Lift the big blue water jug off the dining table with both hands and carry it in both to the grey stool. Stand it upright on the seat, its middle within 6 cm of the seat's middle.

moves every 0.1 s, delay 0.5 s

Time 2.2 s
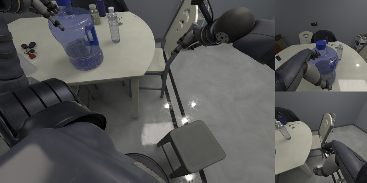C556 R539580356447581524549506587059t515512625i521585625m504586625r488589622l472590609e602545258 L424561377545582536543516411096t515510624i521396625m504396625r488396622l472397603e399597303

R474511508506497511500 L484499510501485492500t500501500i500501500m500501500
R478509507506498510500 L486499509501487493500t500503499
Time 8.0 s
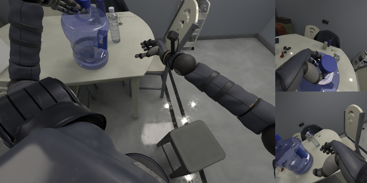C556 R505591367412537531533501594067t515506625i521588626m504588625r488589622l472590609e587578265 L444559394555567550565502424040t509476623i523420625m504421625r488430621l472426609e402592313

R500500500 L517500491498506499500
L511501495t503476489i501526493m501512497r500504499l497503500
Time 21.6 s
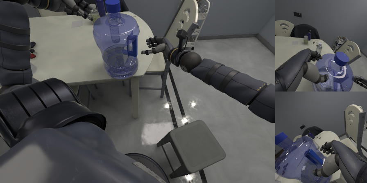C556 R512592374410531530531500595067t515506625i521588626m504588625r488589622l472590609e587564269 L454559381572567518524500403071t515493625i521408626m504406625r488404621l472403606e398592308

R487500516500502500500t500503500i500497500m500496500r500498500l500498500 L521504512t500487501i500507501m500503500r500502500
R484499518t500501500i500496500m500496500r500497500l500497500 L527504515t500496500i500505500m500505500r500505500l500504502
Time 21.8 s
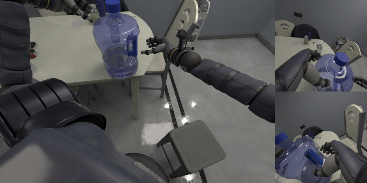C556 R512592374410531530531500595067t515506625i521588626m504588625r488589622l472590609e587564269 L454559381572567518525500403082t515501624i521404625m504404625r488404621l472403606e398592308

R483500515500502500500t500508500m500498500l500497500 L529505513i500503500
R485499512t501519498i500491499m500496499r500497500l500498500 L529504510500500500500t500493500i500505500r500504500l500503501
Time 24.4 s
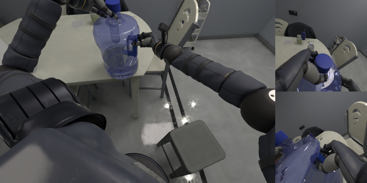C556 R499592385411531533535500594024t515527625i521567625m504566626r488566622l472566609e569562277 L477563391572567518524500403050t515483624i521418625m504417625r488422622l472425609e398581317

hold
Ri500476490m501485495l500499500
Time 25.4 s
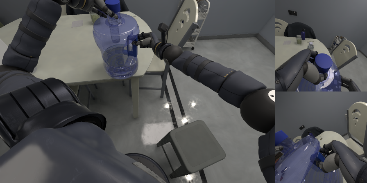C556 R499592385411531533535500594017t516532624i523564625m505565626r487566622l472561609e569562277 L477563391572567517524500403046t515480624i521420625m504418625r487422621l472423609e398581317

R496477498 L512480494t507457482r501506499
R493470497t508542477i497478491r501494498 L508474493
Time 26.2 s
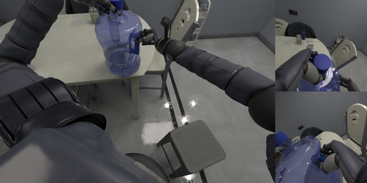C556 R501587384412533534536501593017t511532624i522563625m504565626r487566621l472561609e572558275 L481559389571569517525498403046t510479623i520420625m502416625r486419621l472423609e398573320

L506489493
hold
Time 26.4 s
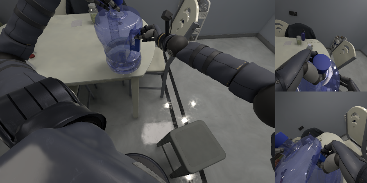C556 R501582385412533534536501593017t509532623i519564625m504565626r487566621l472561609e573555275 L481553389571568518526498403045t509478623i520420625m502416625r486418621l472423609e399569322

hold
hold
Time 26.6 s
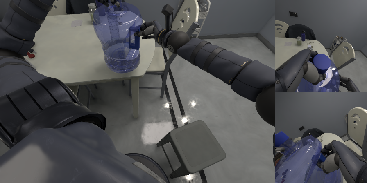C556 R501579385412533533536501593017t509532623i519564625m504565626r487566621l472561609e573554275 L481551389571568518526498403045t509478623i520420625m502416625r486418621l472423609e399568322

Le503502503
Le504505504
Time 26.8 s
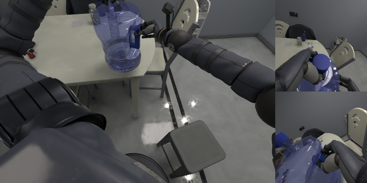C556 R501579384412533533536501593017t508532623i518564625m504565626r487566621l472561609e573556275 L481551389571568518526498403045t509478623i520420625m502416625r486418621l472423609e399568323

Le507508506
Le509510507
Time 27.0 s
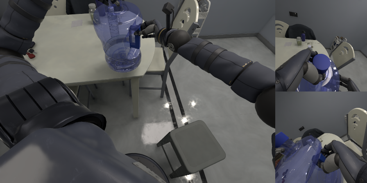C556 R501579384412533534536501593017t508532623i518564625m504565626r487566621l472561609e573556274 L481551389571568517526498403045t509478623i520420625m502416625r486418621l472423609e399567322

L504489492e512511508
Le512512508
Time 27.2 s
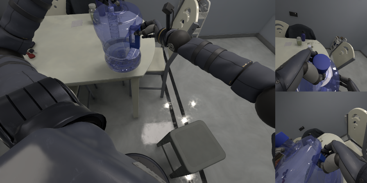C556 R501579385412533534536501593017t508532623i518564625m504565626r487566621l472561609e573556275 L481551389571568517526498403045t509478623i520420625m502416625r486418621l472423609e399568323

Le513513508
Le516514509
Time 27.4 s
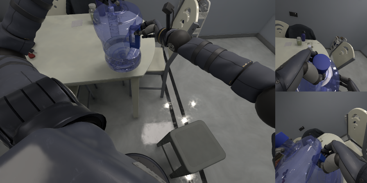C556 R501579385412533534536501593017t508532623i518564625m504565626r487566621l472561609e573556275 L481551389571568517526498403045t509478623i520420625m502416625r486418621l472423609e400569323

R493488494 L506489492e516512509
R497488490502500502500 L510490489502503499500e510504507
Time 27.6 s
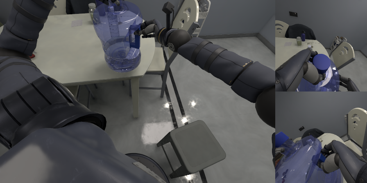C556 R501578384412533534536501593017t508532623i518564625m504565626r487566621l472561609e573556275 L481550389571568517526498403045t509478623i520420625m502416625r486418621l472423609e402571325

R503488484502501502500 L517490484502504499500
R513487478502502502500 L526490478502506499500
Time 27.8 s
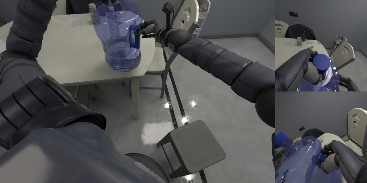C556 R501578385412533534536501593017t508532623i518564625m504565626r487566621l472561609e573556275 L481550389571568517526498403045t508478623i520420625m502416625r486418621l472423609e404574326

R521486471502504501500 L534489473503507499500i500525495r502506500
R528486466503506501500e535524476 L541489469503508499500
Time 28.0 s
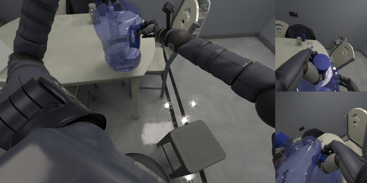C556 R501579384412533534536501593017t508532623i518564625m504565626r487566621l472561609e573556275 L481550389571568517526498403045t509478623i520420625m502416625r486418621l472423609e408578328

R532486463503506502500 L545489467502509498500
R533486462503506502500 L546490466502510498500
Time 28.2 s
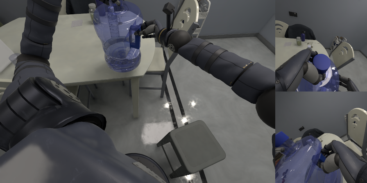C556 R502579384412533534537501593017t508532623i518564625m504565626r487566621l472561609e575558274 L482550389571568517525498403045t508478623i520420625m502416625r486417621l472423609e410579329

R532487462502506501500 L545491466502510498500e515484516
R531487462502506501500 L544490465502510498500e531500522
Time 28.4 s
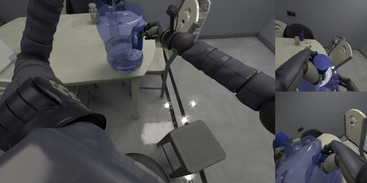C556 R506579380413533536539502592017t508532623i518564625m504565626r487566621l472561609e581563271 L487550386571568514522498402045t508478623i520420625m502416625r486417621l472423609e410578330

R530488462503505501500 L544489464502510498500
R530488461503505501500 L544490463502510498500
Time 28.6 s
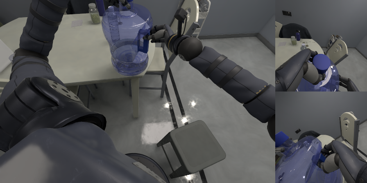C556 R513579375415533542544501590017t508532623i518564625m504565626r487566621l472561609e588570265 L494550381572569512517498402045t508478623i520420625m502416625r487417621l472423609e410574331

R530488461502506501500 L544491462502510498500
R530488461502507501500 L544491462502510498500
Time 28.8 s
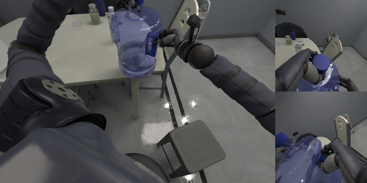C556 R522579368418532547550501587017t508532623i518564625m504565626r487566621l472561609e596575258 L503550375572569507511498401045t508478623i520420625m502416625r487417621l472423609e410568334

R529491461503506501500 L543493462502510498500
R528496462503506500500e517504461 L541498462502509497500
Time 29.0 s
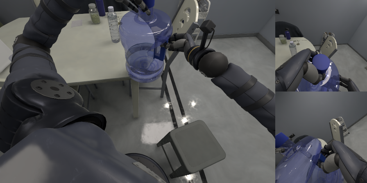C556 R531578360421533552555501583017t508532623i518564625m504565626r487566621l472561609e602578251 L512550369573569502505498400045t508478623i520420625m502416625r487417621l472423609e416568338

R526501463502506500500 L539504462502509497500
R524507464502505501500 L537509463502509498500
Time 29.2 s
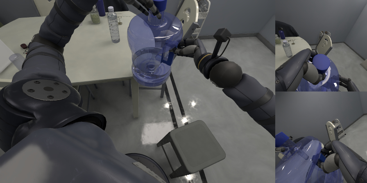C556 R539579353424532556559501581017t509532623i518564625m504565626r487566621l472561609e608581243 L521550363573569498499498400045t508478623i520420625m502416625r487417621l472423609e425570343

R523512465503505501500e500521455 L536514464502509498500
R522516466503505500500e487537453 L535517464502509497500
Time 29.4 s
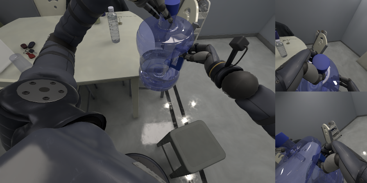C556 R547578345428532561565502576017t508532623i518564625m504565626r487566621l472561609e612583234 L530550356572569493493497400045t508477623i519420625m502416625r487417621l472423609e435572346

R521517467503505500500e475546452 L534520464501508497500
R519519467503505500500e468544452 L532521464501508497500
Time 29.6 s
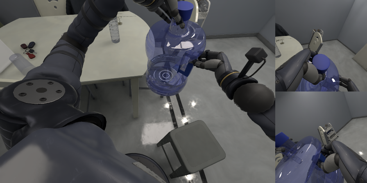C556 R554580337431532565569501572017t509532623i518564625m504565626r487566621l472561609e616585225 L538551349572568489487498401045t508478623i520420625m502416625r487417621l472423609e444573349

R518521468503505500500e465537454 L530523464502508498500
R517522469503505500500e464529456 L529525465502508497500
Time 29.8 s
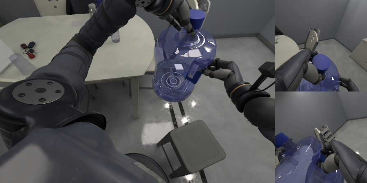C556 R561583329435533568573501569017t508532623i518564625m504565626r487566621l472561609e618587214 L546555343571569485482498402045t508477623i519420625m502416625r487417621l472423609e451575349

R517523470503505500500t512542478r501495499e465522458 L529525465501508497500e523525485
R516524470503505500500e467515460 L528526465501508497500
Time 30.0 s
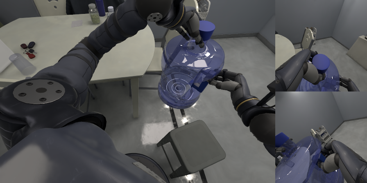C556 R568589322438532572576501565017t509532623i518564625m504565626r487566621l472561609e616594203 L553561336570569481476498403044t509477623i519420625m502416625r487417621l472423609e457579348

R516524471503505500500e469509463 L528526465501508497500
R516525471503504500500e468507467 L527527466501508497500
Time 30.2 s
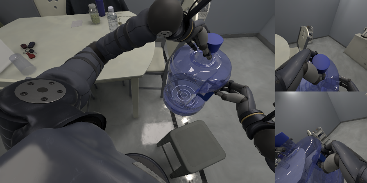C556 R573595315442532575579501561017t509532623i518564625m504565626r487566621l472561609e609604192 L559567330569568478472497404044t508477623i519420625m502416625r487417621l472423609e462583347

R515525472503504500500e466507471 L526527466501507497500
R514526473503505500500e467506475 L525528465501507497500
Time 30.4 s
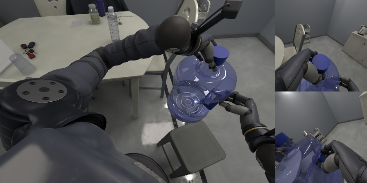C556 R579603308446533577582501557017t508532623i518564625m504565626r487566621l472561609e601610181 L565574324568569475467498406044t508477623i519420625m502416625r487417621l472423609e466587345

R514526473503505500500e470503478 L525527465501507496500
R514527473503505499500e475500482 L525528465501507497500
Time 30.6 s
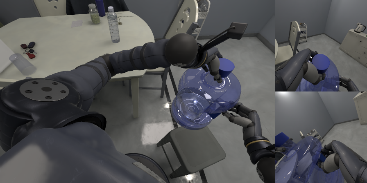C556 R585612300450533580585501552017t508532623i518564625m504565626r488567621l472561609e590614168 L573584316567569471462497408044t508477623i519420625m502416625r487417621l472423609e472595340

R513527475503504499500e482498485 L523529467501507497500
R511528478503504500500e490497490 L521530470501507496500
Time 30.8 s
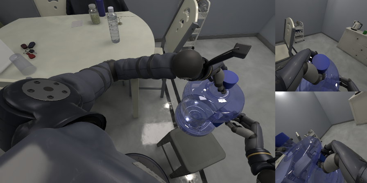C556 R589618295452533582587501550017t508532623i518564625m504565626r488566621l472561609e587614164 L577590312565569468458497409044t508477623i519420625m502416625r487417621l472423609e473597338

R509529483503503500500e498497495 L517531474501506496500
R505529490502502499500e506498500 L512530480
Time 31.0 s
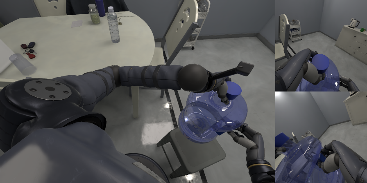C556 R593626289456532584589501546017t508532623i518564625m504565626r488567621l472561609e580615158 L582598306564569465455497411044t508477623i519420625m502416625r487417621l472423609e476602334

R502528496e509500506 L507527487501503497500
R499524500e509502509 L502521493
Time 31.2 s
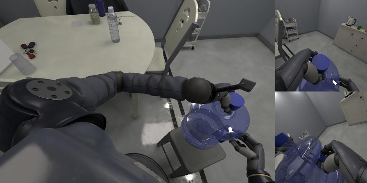C556 R597634282460533586591501542017t508532623i518564625m504565626r488566622l472561609e574615153 L587606300562569463451497413044t508477623i519420625m502416625r487417621l472423609e479605331

R497519503e508504511 L499515498
R497514504e507504510 L497509501
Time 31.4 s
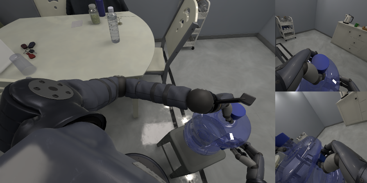C556 R601643276463532587592501539017t508532623i518564625m504565626r488566621l472561609e571614150 L591615295561569460448497415044t509477623i519420625m502416625r487417621l472423609e480609327

R497510503e506503509 L496499504
R498507502e505502507 L497495504
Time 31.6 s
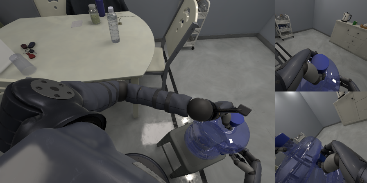C556 R603651273465532588593501537017t508532623i518564625m504565626r488566621l472561609e572613150 L594624292560569459446497416044t509477623i519421625m502416625r487417621l472423609e480612324

R498508501e504502506 L497496505
R500507499e503501503 L497497505t508459483r500506499
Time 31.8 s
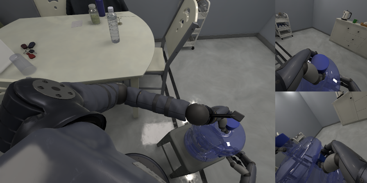C556 R603659272465532588593501537017t508532623i518564625m504565626r488566621l472561609e574613151 L594631292559569458445497417044t509477623i519421625m502416625r487417622l472423609e478614322

R500507498e501501502 L497497505
Re500501500
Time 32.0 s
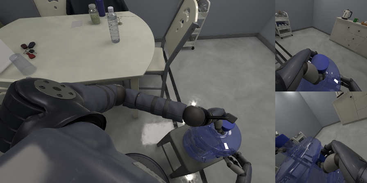C556 R603664272465532588593501537017t509532623i518564625m504565626r488566621l472561609e575614153 L593636292559569458445497417044t510477623i519421625m502417625r487418622l472423609e476615321

Rt507542478i501477491r500495498
hold
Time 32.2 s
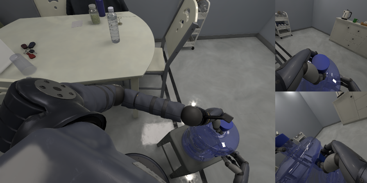C556 R603665273465531588593500537017t510532624i519564625m505565626r488566621l472561609e576615155 L593638293560568458444497417044t511478623i520421625m503417625r487418621l472423609e475615322

R500503497499501500500
Lt504458482m501514497
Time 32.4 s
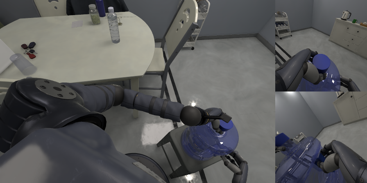C556 R603666274465530589593499537017t511532624i519564625m505565626r488566622l472561609e577615157 L593638294560568458444498417044t513478624i520421625m503417625r488419621l472423609e475615322

hold
Rt503529488i498484495m500491496r500497499 L498499503t502471491i500516497m501510498r500503500
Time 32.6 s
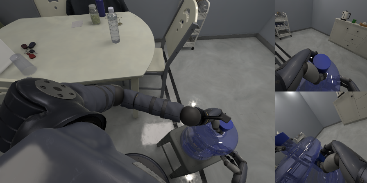C556 R603667274464530589593499537017t512532624i519564625m505565626r488566622l472561609e577616157 L593638294560568458444499417044t514478624i520421625m503418625r487419621l472423609e475615322

Rt500507498i499496499m500498499r500499500 Lt500493499i500504500m500502500r500501500
Rt500499500i500501500m500501500r500501500l500501500 Lt500501500i500499500m500499500r500499500l500499500
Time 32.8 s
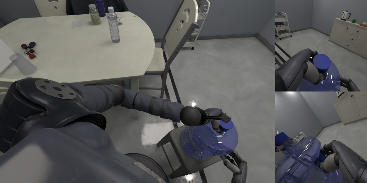C556 R603667274464530588593499537017t512532624i522564625m505565626r488566621l472561609e577616157 L593638294560568458444499417044t514478624i520421625m503418625r487420621l472423609e475615322

Rt500498500i501502500m500502500r500503500l500503500 Lt500501500i500497500m500497500r500497500l500497500
Rt500498500i501503500m500504500r500504500l500504500 L498497504t500502499i500496500m500496500r500496500l500496500
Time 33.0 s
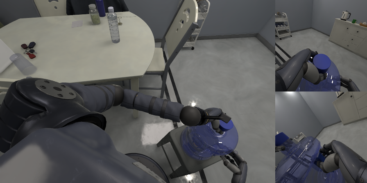C556 R603667274465530589593499537017t513532624i523564625m505565626r488566621l472561609e577616157 L593638294560568458444499417044t514478624i520421625m503418625r487420621l472423609e475615322

Rt500495500i500505500m500505500r500506500l500508500 Lt500504499i500495500m500494500r500494500l500494500
Rt501485500i499513500m500512500r500513500l500513501 Lt501516499i500486500m500487500r500487500l500487499
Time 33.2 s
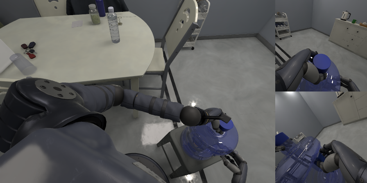C556 R603667274465530589593500537018t513532624i523564625m505565626r488566621l472561609e577616157 L594638294560568458444499417044t514479624i521421625m503418625r487420621l472423609e475615322

Rt502485500i499513500m499512499r500513500l499516500 Lt501520500m500488500r500488500l500487498
Ri499508500m499508499r500508500l501513500 Lt501514500i500494500m501494500r500493500
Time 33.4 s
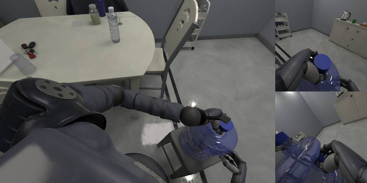C556 R603668274465530589593500537020t513530624i522565626m505566626r488566621l472561609e577616157 L593639294560568458444499417047t514481624i521420626m503417625r487420621l472423609e475615322

Rt501496500i499503500r499501500 Lt500503500m501501500r500500501
Rt501499500 Lm500504500
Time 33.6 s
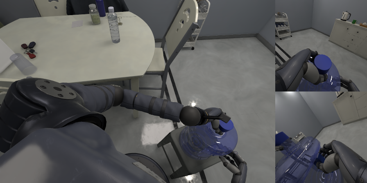C556 R603668274465531589593500537024t513528624i523567626m505567626r488569621l472563609e577616157 L593638295561567458444499417052t514484624i521418625m503415625r487417621l472420609e475615322

Lr500502500
R500499499t500496500i500505500m500505500r500504500l500505500 L498499501t500504501i500495500m500496500r500495500l500495498
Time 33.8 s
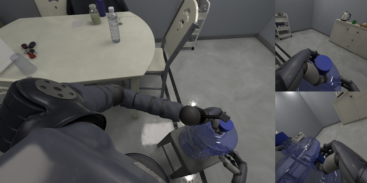C556 R603668273465531589593500537033t513524624i523572626m505572626r488574621l472570610e577616157 L593638295561567458444500417062t514488624i521413626m503410625r487412621l472414609e474615322

R502499495t500493500i500507500m500507500r500507500 L494498503
R505500488t500495500i500505500m500505500r500505500 L488495507
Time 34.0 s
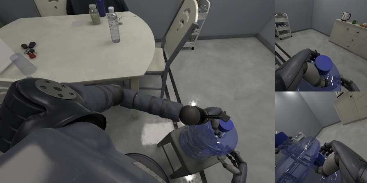C556 R603668273465531589593500537051t514514624i522580626m504580626r488582621l472580610e577616157 L593638295561567458444500417083t515502624i521405626m504403625r487405621l472406608e474615322

R508500479t500492500i500508500m500508500r500508500l500506498 L480492512t501504500i500496500m500495500r500495500l500496498
R511498473t500495500i500504500m500505500r500505500l500505498 L474487517t501505499i500495500m500495500r500495500l500496498
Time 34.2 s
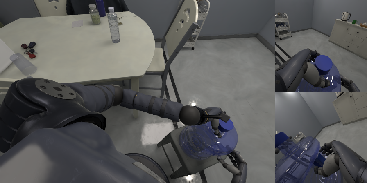C556 R603668273465531589593500537052t514513624i521580626m504580625r487581622l473583610e577616157 L593638295561567458444500417080t515501624i521407626m504405625r487406622l472406607e474615322

R513495469t500492500i500507500m500507500r500508500l500507497 L470481520t500504499e470484519
R513493468l500504499 L469477520m500498500l500498499e470480521
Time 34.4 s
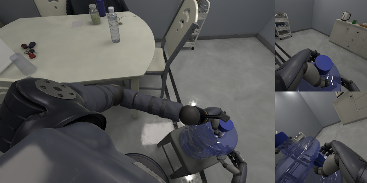C556 R603668273465531589593500537054t515513624i521581626m504581625r487581622l473584610e577616156 L593638295561567458444499417081t514501624i521405626m504406625r487406622l472405607e474615322

R513491468t500495500i500505500m500505500r500504500 L471474519e471479519
R511491472m500503500 L474474517e474480516
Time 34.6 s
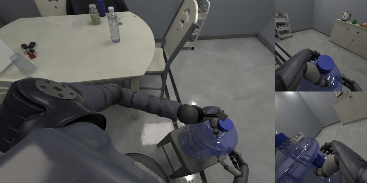C556 R604668271465531589593500537063t515508624i521586626m504586625r487586622l473588610e578614155 L591637297561567458444499417088t515505625i521402626m504402625r487401622l472402606e472615324

R508493479l500501499 L481480513e481483512
R505495487 L488488508
